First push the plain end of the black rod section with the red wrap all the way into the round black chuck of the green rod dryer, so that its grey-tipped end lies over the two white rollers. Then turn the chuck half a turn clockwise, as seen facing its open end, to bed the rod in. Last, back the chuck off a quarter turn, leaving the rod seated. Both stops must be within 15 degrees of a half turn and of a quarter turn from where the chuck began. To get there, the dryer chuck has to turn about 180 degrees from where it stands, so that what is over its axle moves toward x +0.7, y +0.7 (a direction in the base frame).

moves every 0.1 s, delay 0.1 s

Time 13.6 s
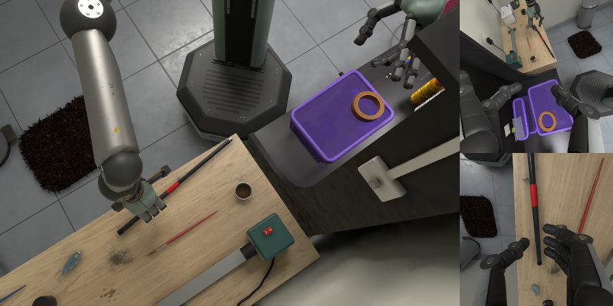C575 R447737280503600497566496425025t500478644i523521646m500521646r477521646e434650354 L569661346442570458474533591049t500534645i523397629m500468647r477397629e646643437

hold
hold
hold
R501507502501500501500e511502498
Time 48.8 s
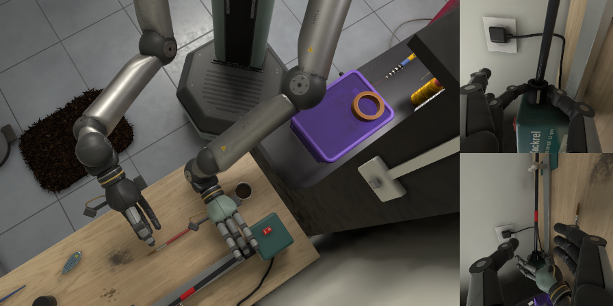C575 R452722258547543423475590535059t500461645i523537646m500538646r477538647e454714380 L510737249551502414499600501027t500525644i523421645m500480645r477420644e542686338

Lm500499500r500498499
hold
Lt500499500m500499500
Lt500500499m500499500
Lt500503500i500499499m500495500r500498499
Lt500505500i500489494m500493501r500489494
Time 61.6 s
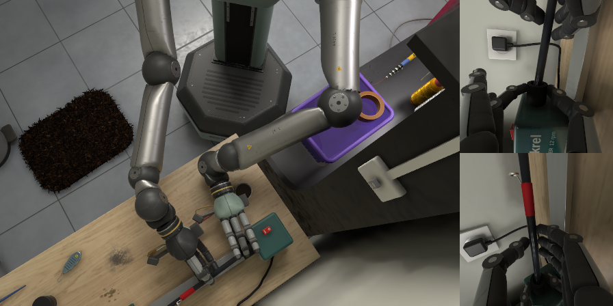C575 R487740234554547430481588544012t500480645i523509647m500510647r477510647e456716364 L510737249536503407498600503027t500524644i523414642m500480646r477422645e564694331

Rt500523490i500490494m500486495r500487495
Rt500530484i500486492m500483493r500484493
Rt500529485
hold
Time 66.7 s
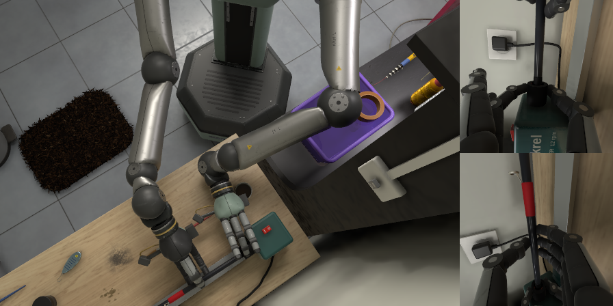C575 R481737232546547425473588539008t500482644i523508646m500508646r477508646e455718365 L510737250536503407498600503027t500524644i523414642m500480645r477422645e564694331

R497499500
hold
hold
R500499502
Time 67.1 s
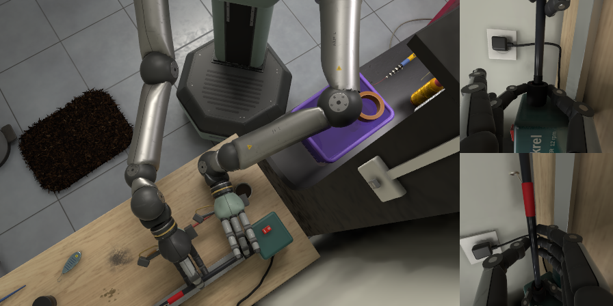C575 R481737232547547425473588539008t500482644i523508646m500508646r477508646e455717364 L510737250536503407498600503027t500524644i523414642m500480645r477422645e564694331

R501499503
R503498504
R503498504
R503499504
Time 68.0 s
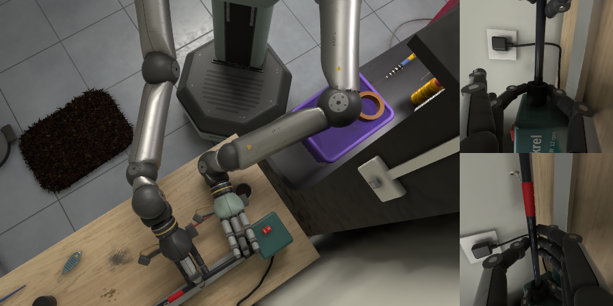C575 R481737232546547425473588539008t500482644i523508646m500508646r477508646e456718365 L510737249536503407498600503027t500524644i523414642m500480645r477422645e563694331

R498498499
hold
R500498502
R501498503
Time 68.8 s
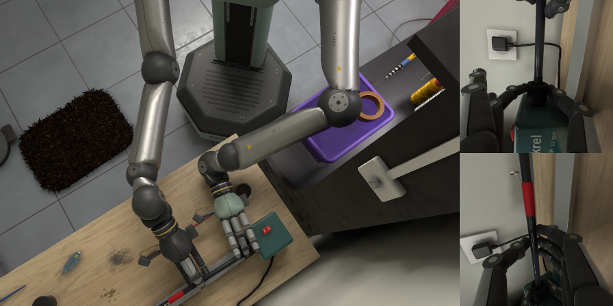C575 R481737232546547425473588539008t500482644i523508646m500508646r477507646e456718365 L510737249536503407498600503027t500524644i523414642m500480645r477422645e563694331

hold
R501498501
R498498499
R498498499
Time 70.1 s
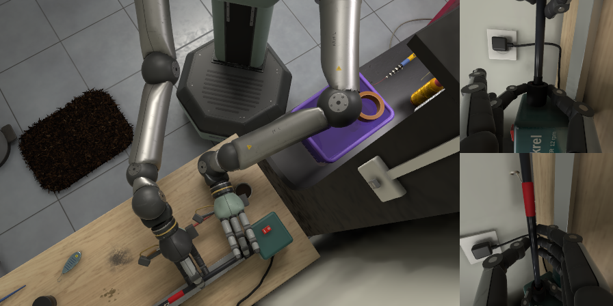C575 R481737232546547425473588539008t500482644i523508646m500508646r477508646e456718365 L510737249536503407498600503027t500524644i523414642m500480645r477422645e563694331

R498498501500498501500
R498498501
hold
R500498502
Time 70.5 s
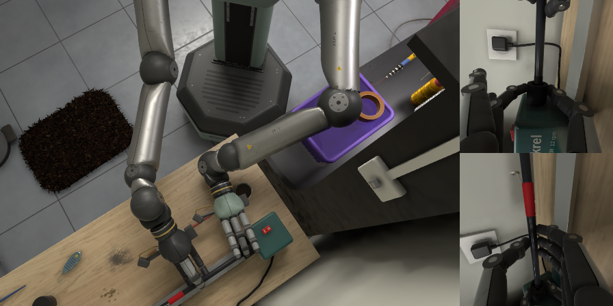C575 R481737232547548426472588539008t500482644i523508646m500508646r477507646e455716364 L510737249536503407498600503027t500524644i523414642m500480645r477422645e564694331

R502498503
R503499504
R503499505
R502498504
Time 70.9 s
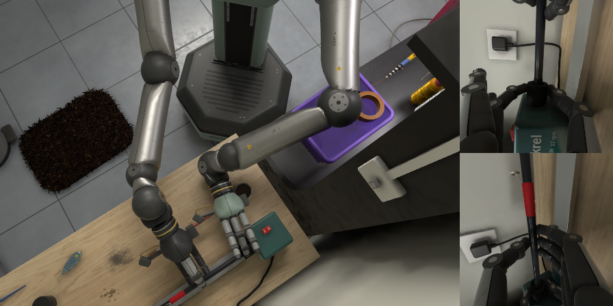C575 R482737232547548426472588539008t500482644i523508646m500508646r477507646e456718365 L510737249536503407498600503027t500524644i523414642m500480645r477422645e563694331

hold
hold
hold
R504499504500500499500
R507500506
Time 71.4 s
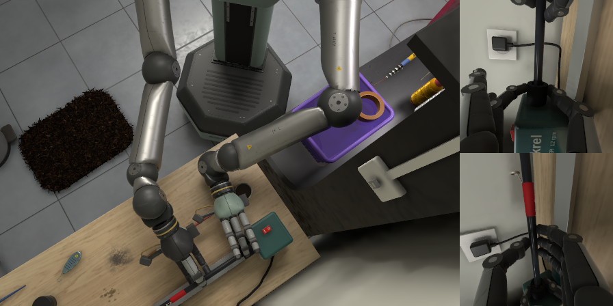C575 R482737233547548426472588539008t500482644i523508646m500508646r477507646e456718365 L510737249536503407498600503027t500524644i523414642m500480645r477422645e563694331

R509500507500500499500
R508499507500500499500
R507500507e499503501
R507500507501500499500e496502501
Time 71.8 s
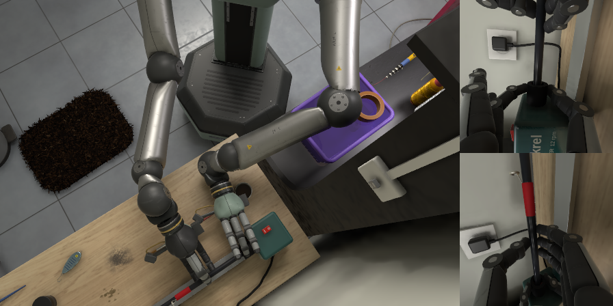C575 R486737235548547426473588539008t500482644i523508646m500508646r477507646e458721367 L510737249536503407498600503027t500524644i523414642m500480645r477422645e563694331

R506499507e497502501
R508500507i500487494r500483491e499502501
R509500506
Lt500471487m500538480
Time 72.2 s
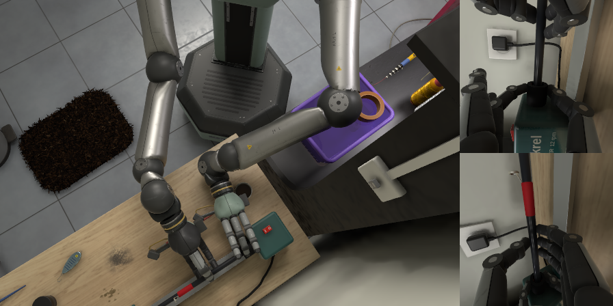C575 R487737236547547426474588540008t500482644i523508646m500508646r477508646e457722368 L511737250536503407499600503027t500524644i523414642m500480645r477422645e564694331

hold
hold
hold
R503499503
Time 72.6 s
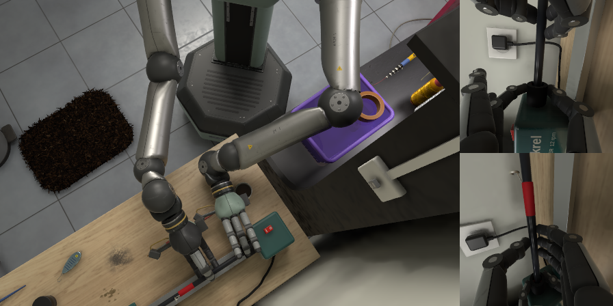C575 R487738236547547426474588540008t500482644i523508646m500508646r477507646e458722368 L511737250536503407499600503027t500524644i523414642m500480645r477422645e564694331

R500499501500500500500
R498499500
R498499500
hold
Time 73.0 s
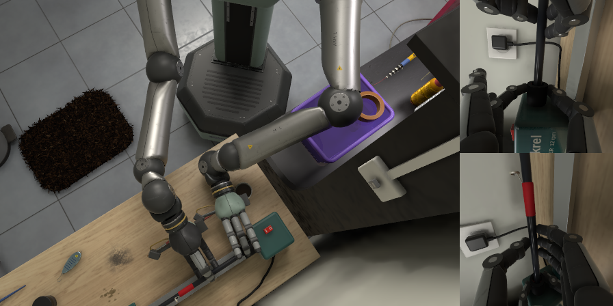C575 R487738236547548426474588540008t500482644i523508646m500508646r477507646e457722367 L511737250536503407498600503027t500524644i523414642m500480645r477422645e564694331

L498498501
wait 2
R498499501
R497499500
R497499500
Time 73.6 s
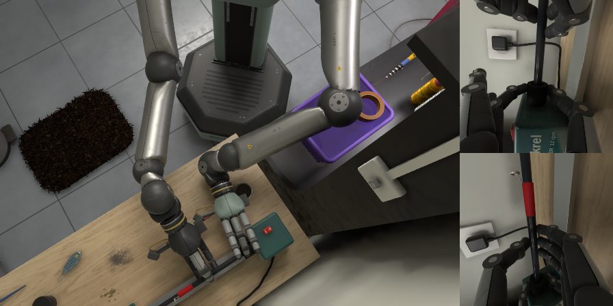C575 R486738235547548426474588540008t500482644i523508646m500508646r477507646e457721367 L511737250536503407498600503027t500524644i523414642m500480645r477422645e564694331

hold
hold
R500498501500500501500 L497498500
R502497502499499501500 L495498499
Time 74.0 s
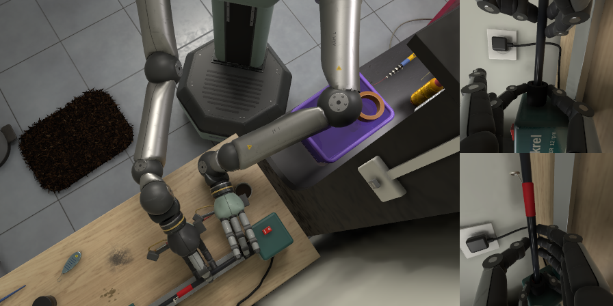C575 R486738235547548426474588540008t500482644i523508646m500508646r477507646e457721367 L510737249536503407498600503027t500524644i523414642m500480645r477422645e563694331

R504497503499499501500 L493498498
R507497505499499501500 L491498497
R510497506499498501500 L489498496
R513498507t500528486i500485493r500485493 L488498496
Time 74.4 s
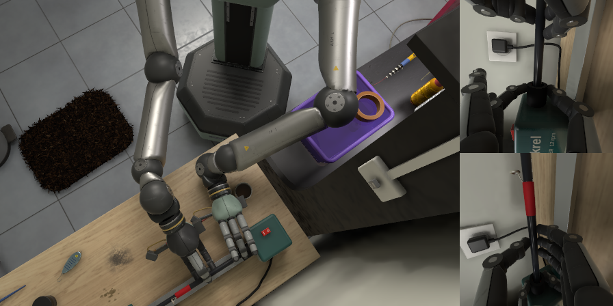C575 R485737235546548425473588539008t500482644i523508646m500508647r477507646e457722367 L509737248537503407499600503027t500524644i523414642m500480645r477422645e561695331

R514498507
hold
R512499506500497500500 L495498501
R509500505 L499497504
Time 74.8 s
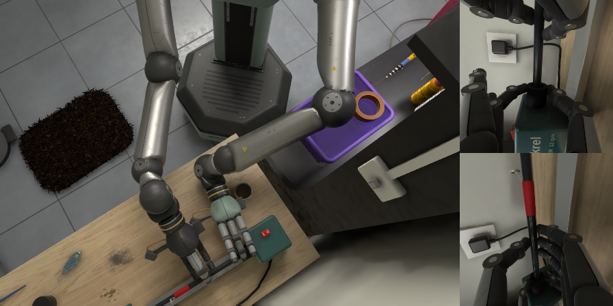C575 R485737235546548425473588539008t500482644i523508646m500508647r477508646e457722367 L509737248537503407499600503027t500524644i523414642m500480645r477422645e560695331

R506500503500498499500 L501497506
R503500502 L503498506
L503498504
R500499502500500500500
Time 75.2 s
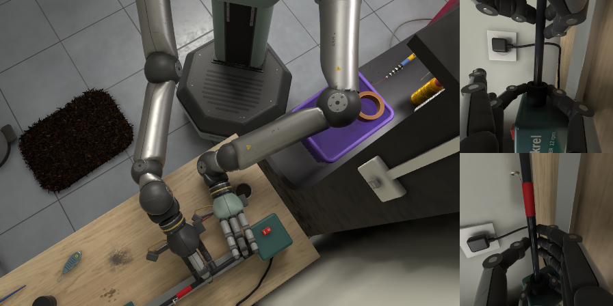C575 R486737235548547426473588539008t500482644i523508646m500508647r477508646e457721367 L510737249536503407498600503027t500524644i523414642m500480645r477422645e563694331

hold
hold
hold
hold
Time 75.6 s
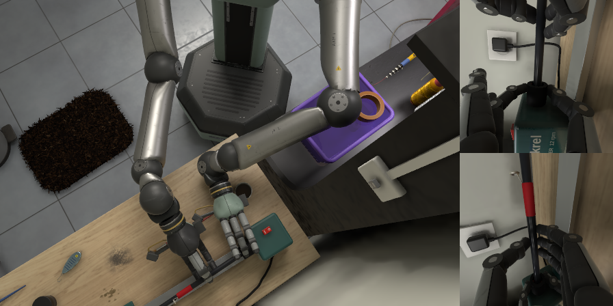C575 R486737235547547426473588539008t500482644i523508646m500508647r477508646e457721367 L510737249536503407498600503027t500524644i523414642m500480645r477422645e563694331

R500499502500501500500
R500498502
R500498503500502501500
R500498504500502500500
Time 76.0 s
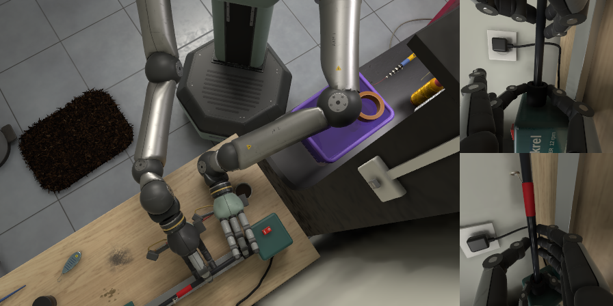C575 R486737235547548425473588540008t500482644i523508646m500508647r477508646e457722367 L510737249536503407498600503027t500524644i523414642m500480645r477422645e563694331

R500499504500502499500
R500500503
hold
hold
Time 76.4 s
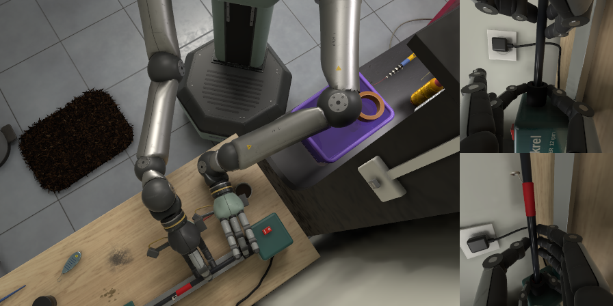C575 R486738236545548424475588540008t500482644i523508646m500508647r477507646e458723368 L510737249536503407498600503027t500524644i523414642m500480645r477422645e563694331

hold
hold
hold
R500500501
hold
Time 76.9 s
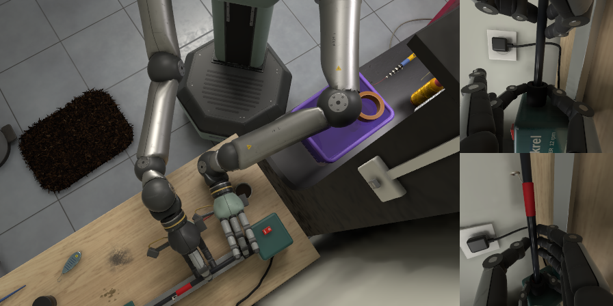C575 R486738236545548425475588540008t500482644i523508646m500508647r477507646e458723368 L510737249536503407498600503027t500524644i523414642m500480645r477422645e563694331

R500499502
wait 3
R501499503t500521490i500489495m500488495r500489495
Rt500508497i500496498m500496498r500496498
Rt500499500i500501500m500501500r500501500
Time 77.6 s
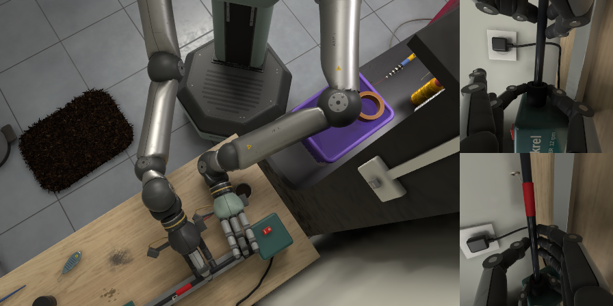C575 R486738236545548424475588540008t500482644i523508646m500508647r477507646e458724369 L510737249536503407498600503027t500524644i523414642m500480645r477422645e563694331

R501499502
Ri500501500m500501500r500501500
Rt500500499m500501500r500501500
Rt500498500i500503500m500503500r500503500
Rt500493500i500508500m500508500r500508500
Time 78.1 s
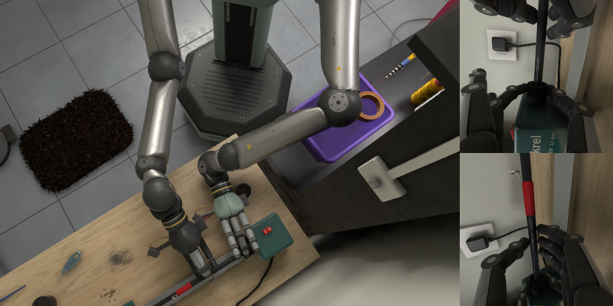C575 R486738236545548424475588540013t500479644i523510647m500510647r477510647e458724369 L510737250536503407498600503027t500524644i523414642m500480645r477422645e564694331

Rt500489500i500513500m500514500r500514500
Rt500491500i500511500
Rt500496500
Rt500501500
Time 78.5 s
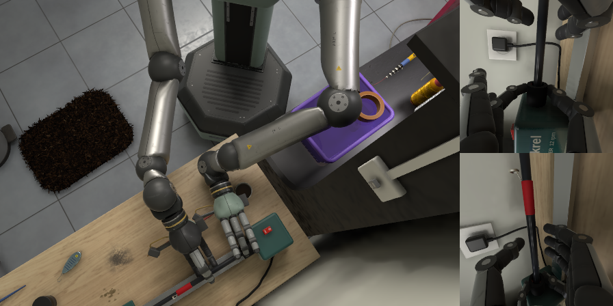C575 R486738236545548425475588540035t500470645i523522647m500523647r477523647e458724369 L510737250536503407498600503027t500524644i523414642m500480645r477422645e564694331

Rt500501500i500502500r500502500
R497496504499500501500r500501500
R493494508498498503500t500501500i500500499r500500499
R486490512496496506500i500500499
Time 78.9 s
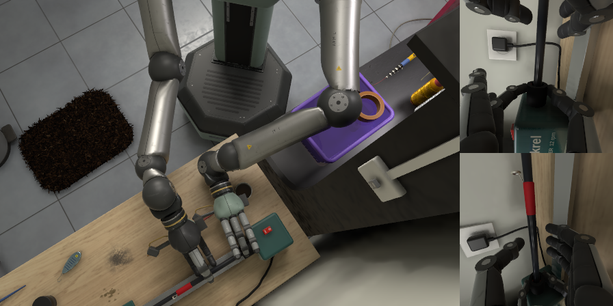C575 R485737237545548424473588540036t500471645i523524647m500524647r477524647e458724369 L510737250536503407498600503027t500524644i523414642m500480645r477422645e563694331

R479486515494494509500i500503500m500502500r500502500 Lt500472487m500538478
R474485518494493511500t500498501i500505501m500505500r500505501e483507503
R470484519494493511500t500499501m500504500r500504501
R465483521494493509500t500496500i500505500m500506500r500506500
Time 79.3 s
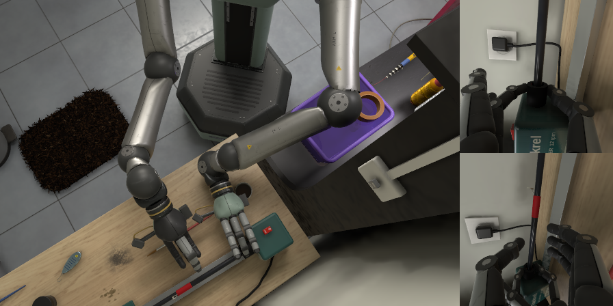C575 R476732244544548424458586529039t500470645i523527647m500527647r477527647e454728372 L510737250536503407498600503027t500524644i523414642m500480645r477422645e563694331

R462483523495494507500t500499500i500501500m500501500r500502500
R461483524496495507500t500496500i500504500m500504500r500504500
R461484524496496506500t500499500i500501500m500501500r500501500e495495496
R468486520497496505500t500496500i500505500m500504500r500504500
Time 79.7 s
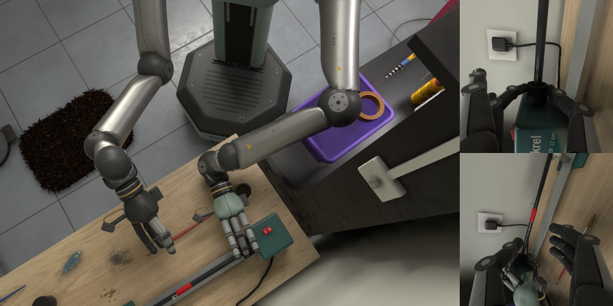C575 R459725253544548424446582519045t500468645i523530647m500531647r477531647e449730373 L510737250536503407498600503027t500524644i523414642m500480645r477422645e564694331

R478490515498497504500t500493500i500507500m500507500r500507500
R488494508499498502500
R497497503
Ri500502500
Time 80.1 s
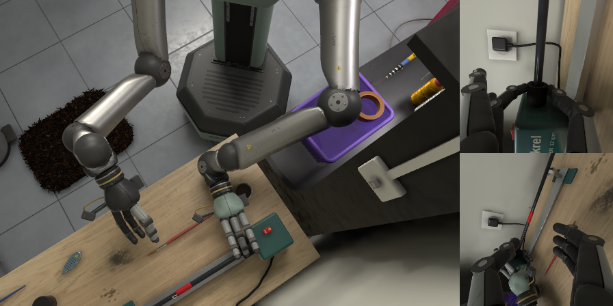C575 R451722258545548424441579515057t500462645i523536647m500537647r477537647e448728371 L510737250536503407498600503027t500524644i523414642m500480645r477422645e563694331

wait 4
R500498501
hold
hold
hold
L500497501503502502500
L501497501507503505500
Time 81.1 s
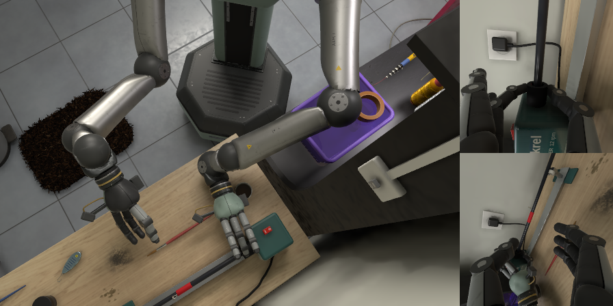C575 R451722258545548425441580515059t500461645i523538647m500538647r477538647e448728371 L510737250536503407498600503027t500524644i523414642m500480645r477422645e563694331

R501498502 L501497501513502508500
L500496501517499509500
L500496500518497510500e504533510
L500495500518496510500
